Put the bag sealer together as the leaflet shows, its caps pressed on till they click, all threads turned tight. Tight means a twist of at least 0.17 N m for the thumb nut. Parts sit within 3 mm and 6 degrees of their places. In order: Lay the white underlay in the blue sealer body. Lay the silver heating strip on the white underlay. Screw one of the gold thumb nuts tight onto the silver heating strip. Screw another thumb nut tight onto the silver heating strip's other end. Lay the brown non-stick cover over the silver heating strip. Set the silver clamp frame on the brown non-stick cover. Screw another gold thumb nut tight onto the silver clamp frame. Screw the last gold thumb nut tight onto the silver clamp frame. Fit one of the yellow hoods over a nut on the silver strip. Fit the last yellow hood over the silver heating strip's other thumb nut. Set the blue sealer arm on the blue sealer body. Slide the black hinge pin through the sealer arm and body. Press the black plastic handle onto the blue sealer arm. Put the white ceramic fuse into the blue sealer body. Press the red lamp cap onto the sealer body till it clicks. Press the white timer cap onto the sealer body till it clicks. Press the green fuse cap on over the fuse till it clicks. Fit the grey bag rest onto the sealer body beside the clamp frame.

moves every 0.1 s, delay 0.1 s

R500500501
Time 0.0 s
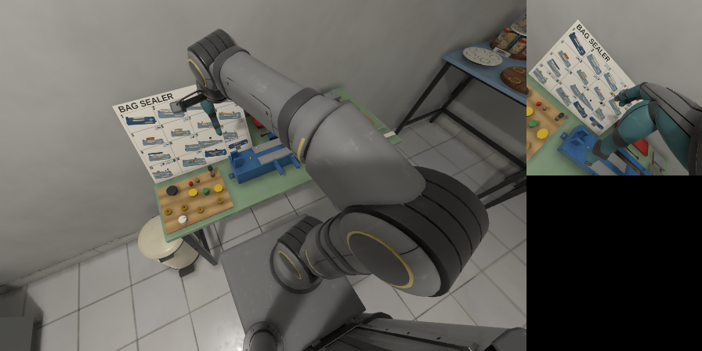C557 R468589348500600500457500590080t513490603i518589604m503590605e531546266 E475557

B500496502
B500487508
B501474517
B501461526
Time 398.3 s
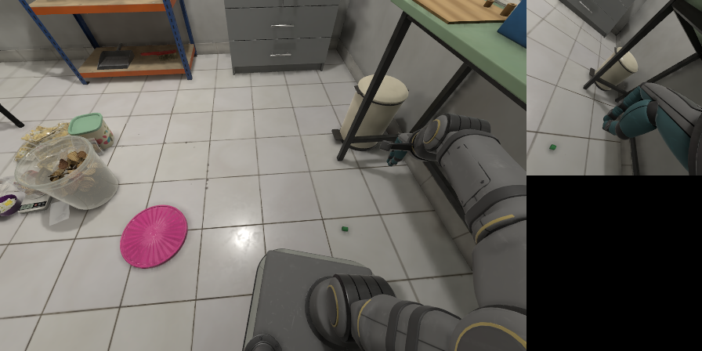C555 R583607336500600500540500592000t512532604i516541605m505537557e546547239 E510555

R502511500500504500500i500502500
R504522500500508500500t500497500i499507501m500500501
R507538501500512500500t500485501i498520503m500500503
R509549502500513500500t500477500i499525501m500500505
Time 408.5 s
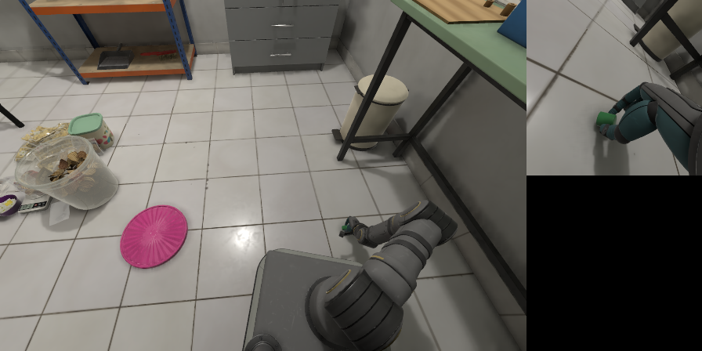C555 R598739340499600500530500595007t513526604i513555605m505537554e590615300 E510555

R499499502492504476500
R498499502492504476500
R498500502492504476500
R498501502492504476500
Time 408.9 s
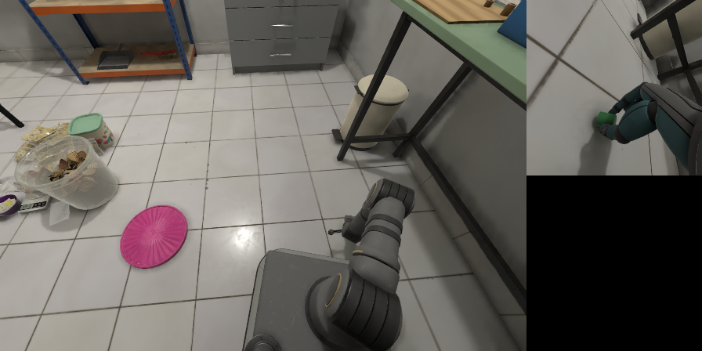C555 R599739340526596490535501594007t513526604i513555605m505537554e573615313 E510555

R498501503492504477500
R497502503491504477500
R498502504491504477500
R497504503491504477500
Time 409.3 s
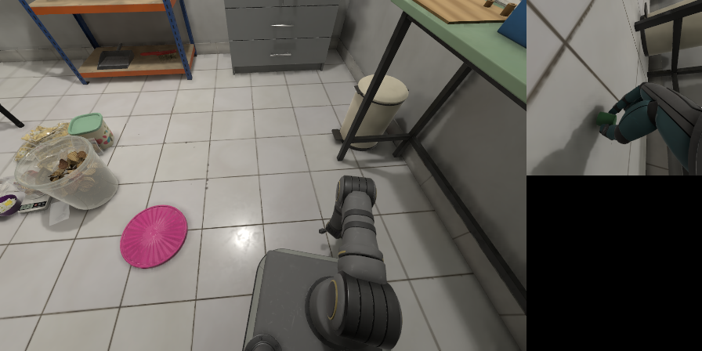C555 R598739340549584478539500592007t513526604i513555605m505537554e556621318 E510555

R498503503491504478500
R498504502493503485500
R499504501
R500504500
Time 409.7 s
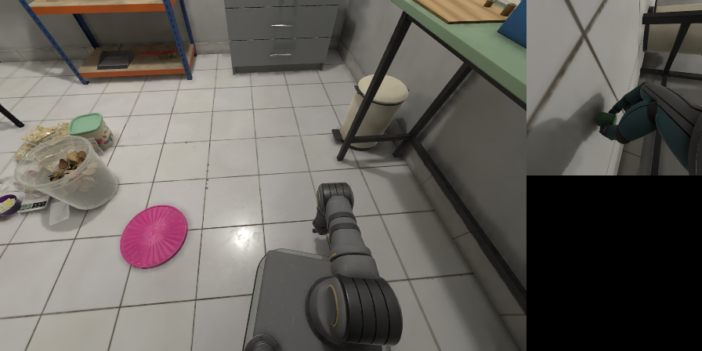C555 R598740340564571469543501590007t513526604i513555605m505537554e548628318 E510555

R500504501
hold
hold
R500501500
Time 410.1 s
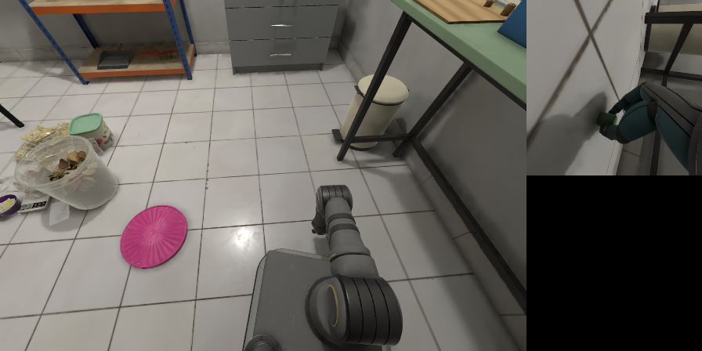C555 R598741340564571469543500590007t513526604i513555605m505537554e548629317 E510555

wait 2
Rt501507498i501493498m500501499
R500500500t500502500i500498500m500500499
R500499500t500499500i500501500m500499500
Rt500499500i500501500m500499501
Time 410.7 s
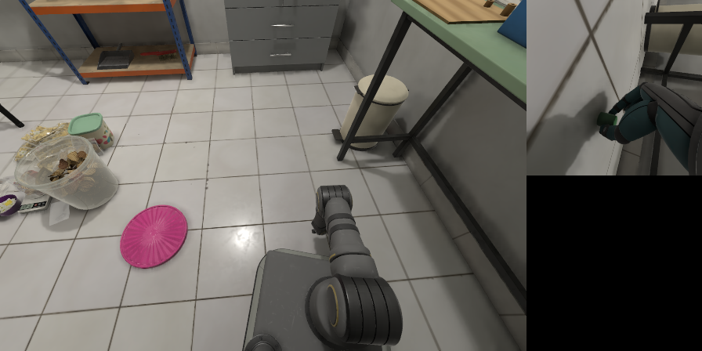C555 R598741340564571470543500590009t513524604i513555605m505537553e548629317 E510555

Rt500498500i500502500m500500501
Rt500498500i500502500
Rt500493500i500506500m500500501
Rm500500505
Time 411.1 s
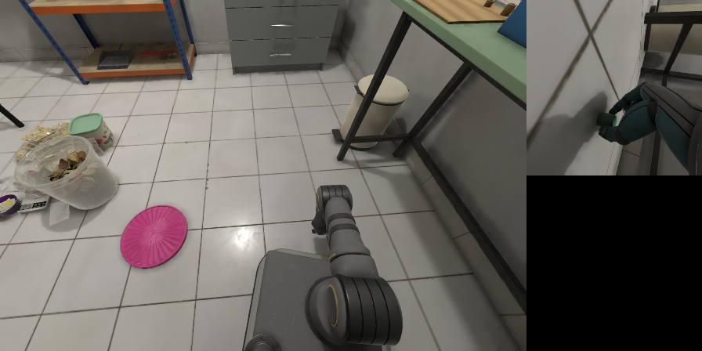C555 R598741340564571470543500590013t512522604i513559605m505537554e548629317 E510555

Rt500494500m500499506
Rm500500505
Rm500500504
Ri500501500
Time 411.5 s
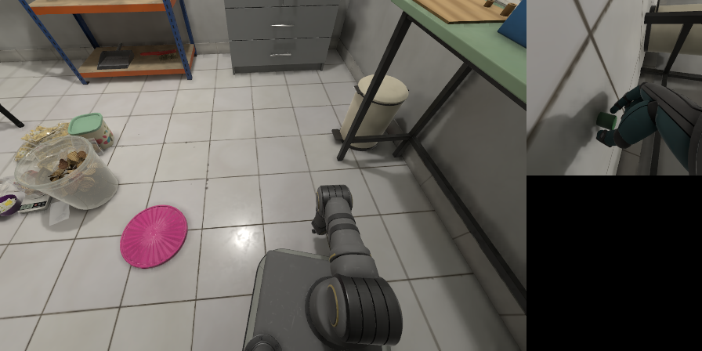C555 R598741340564571470543500590020t512516604i513562605m505536560e548629317 E510555

R500500500501500501500m500500502
R501499500504500506500
R502498500507500512500
R503497499509501517500
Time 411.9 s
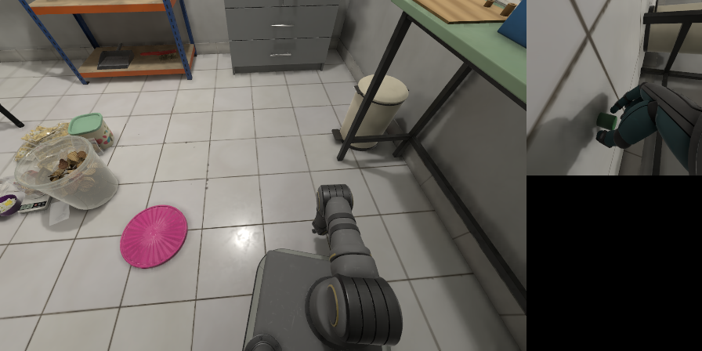C555 R598741340560575472543499590021t512516604i513563605m505536562e549627318 E510555

R503497499509501519500
R503497499509501520500
R503498499509501520500
R503498498510501520500
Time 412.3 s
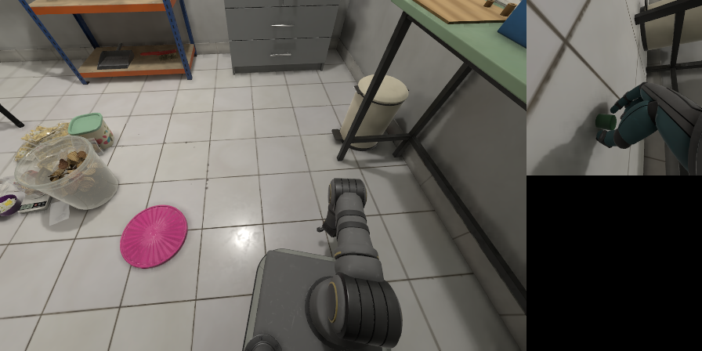C555 R599740340540589481544499590021t512516604i513563605m505536562e558620318 E510555

R503499498510501520500
R503498498510501520500
R503499499510501520500
R503498499510501520500
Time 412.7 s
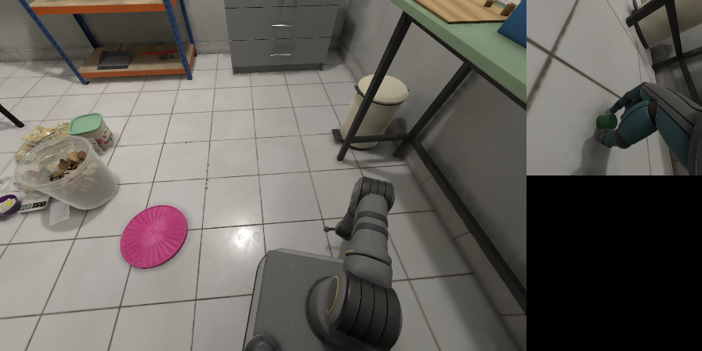C555 R599740340518598491545500589021t512516604i513563605m505536562e573616313 E510555

R504499499510501519500
R503499500507500513500
R502499500
hold
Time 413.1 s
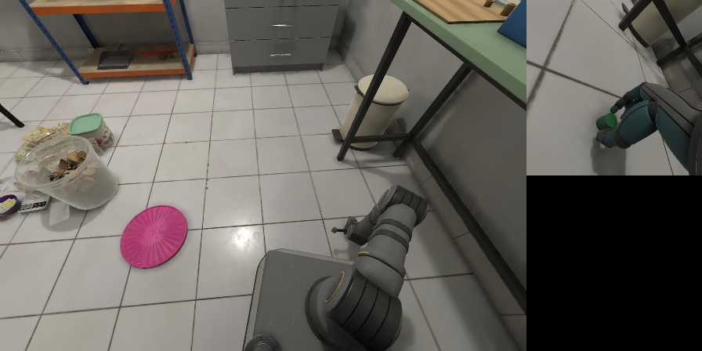C555 R599740340501600500546500589021t512516604i513563605m505536562e584616306 E510555

hold
hold
R501500500t500502500i499498500
R502500499t500505500i499496500
Ri500496500
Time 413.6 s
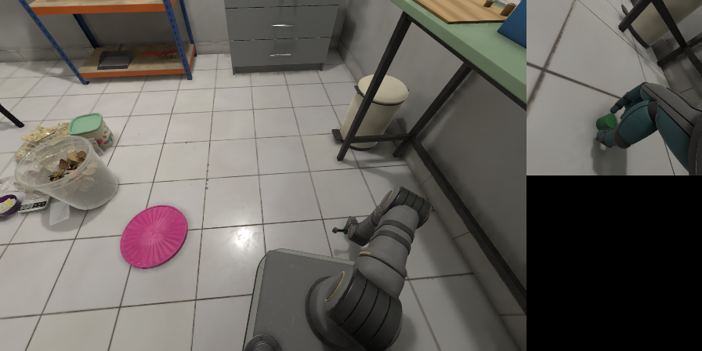C555 R600740340501600500546500589019t512517604i512562605m505536562e585616305 E510555

Rt500504500i500496500
Rt500503500i500496500
Rt500503500i500496500
Rt500503500i500496500
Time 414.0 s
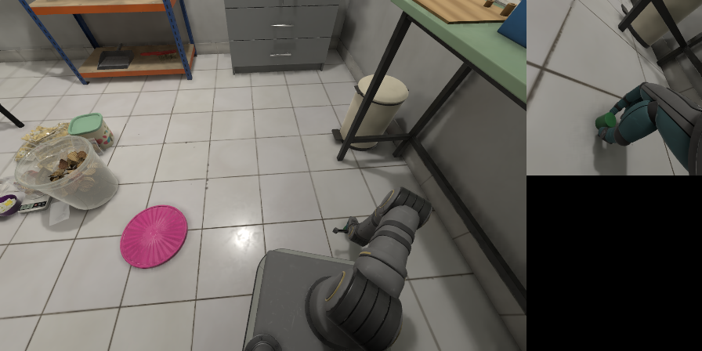C555 R600740340501600500546499589012t513522604i512557605m505536562e585616305 E510555

Rt500504500i500496500
Ri500496500
Rt500499500i500499500
Rt500504499i501495499
Rt501509497i502491497m500500497
Rt501512497i502489497
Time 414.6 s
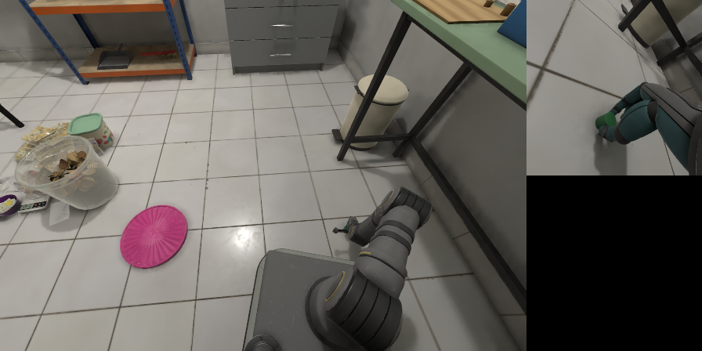C555 R600740340501600500546499589009t513523604i513554605m505536562e585616305 E510555

hold
R500498500t501512497i501489497m500500497
R500496500t501511497
R500491500m500500497
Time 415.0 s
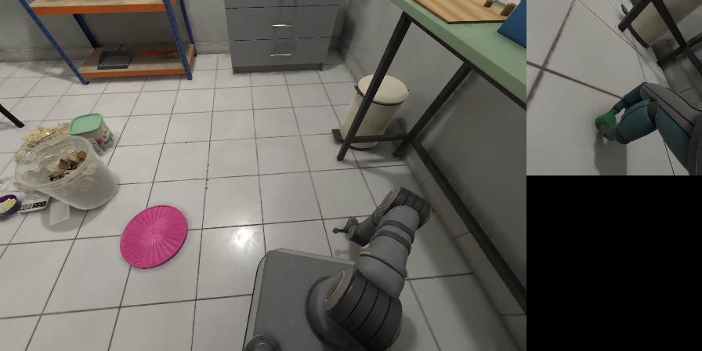C555 R600740340501600500546500589007t513525604i513554605m505536558e585615305 E510555

R500489500
R500491500m500500497
hold
hold
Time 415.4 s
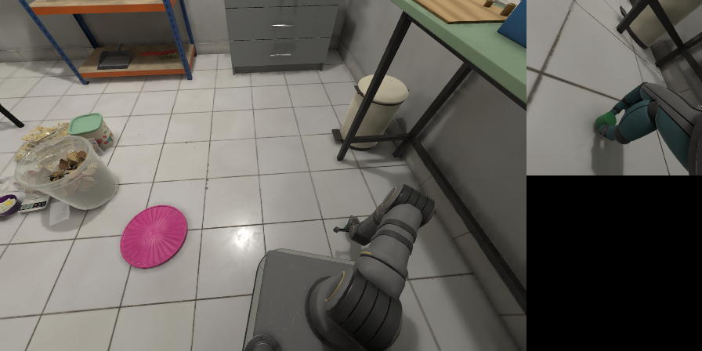C555 R600737340501600500546499589007t513525604i513554605m506537555e585612305 E510555

Rm500501498
hold
R500498500
R499489499
R497477499e503478497
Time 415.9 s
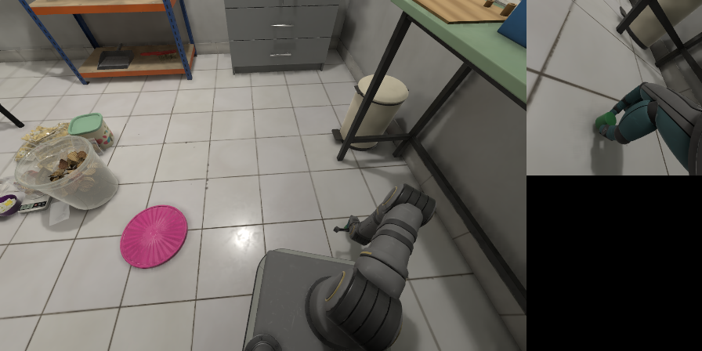C555 R600736340501600500546499589008t513525604i513554605m506538553e585612305 E510555

R495459498e500458496
R494446497
R493436497500500501500
R492433496
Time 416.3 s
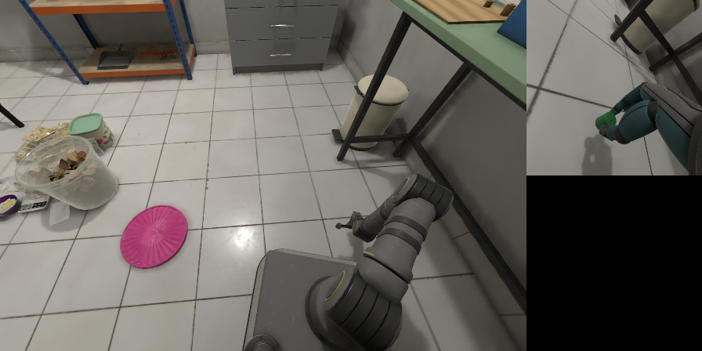C555 R598719339501600500546499589008t513525604i513554605m506538553e584595303 E510555

R492432496
R492432496
R492432496
R492432496
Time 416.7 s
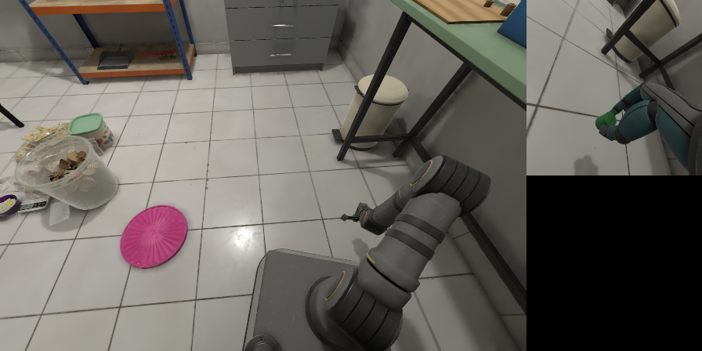C555 R595696337500600501546499589008t513525604i513554605m506538553e578573296 E510555

R492432496
R492431497
R492431497
R492434497
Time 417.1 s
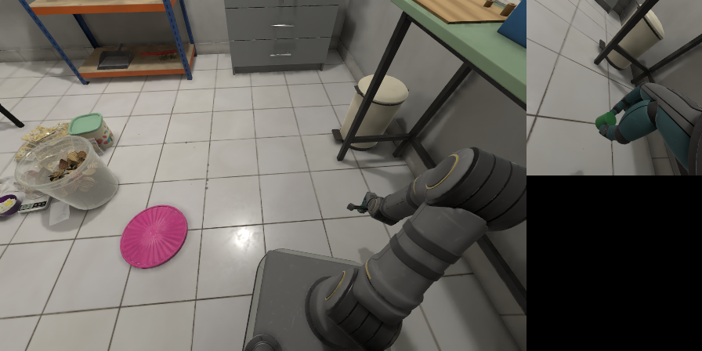C555 R592672336500600501546499589008t513525604i513554605m506538553e566555281 E510555

R494450497
R496467498
R498480499
R499484500
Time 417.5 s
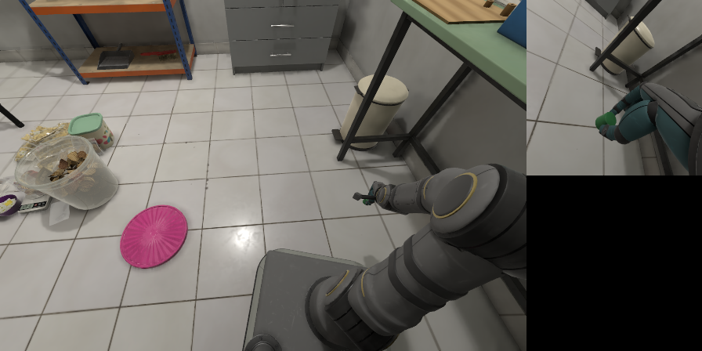C555 R590658335500600500546500589008t513525604i513554605m506538553e557549269 E510555

R499485500
R498485500
R498485499
R498485499500500501500
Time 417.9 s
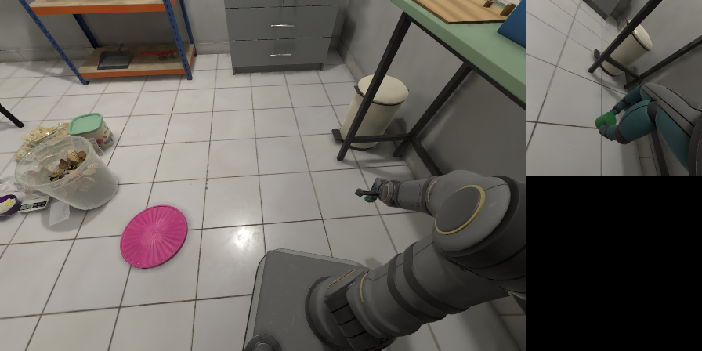C555 R590652335500600500546500589008t513525604i513554605m506538553e555547265 E510555

R499486499
R499485500
R499484500500500500500
R498483499
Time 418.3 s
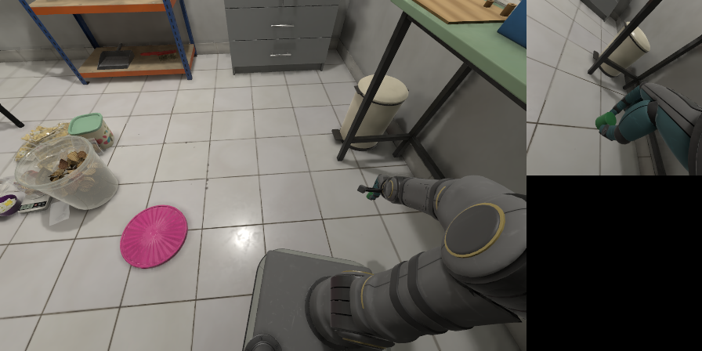C555 R589647335500600500546500589008t513525604i513554605m506538553e554547259 E510555

R498483499
R498482499e502500480
R498482500
R498482499
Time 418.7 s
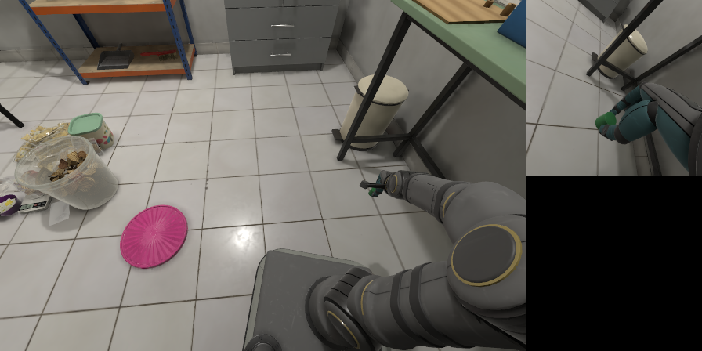C555 R589641334500600500546500589008t513525604i513554605m506538553e554546253 E510555

R498481499
R496467499e511506467
R494451498e521512454
R493437497e530519448
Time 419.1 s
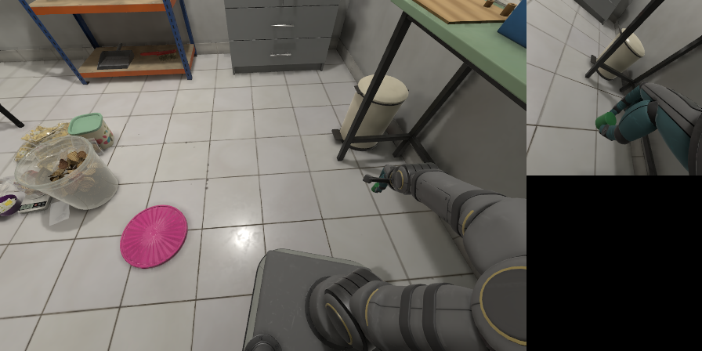C555 R587631334500600500546500589008t513525604i513554605m506538553e557548243 E510555

R493436496e534523456
R494446496e530521471
R496461498e524516484
R498478499e515509493
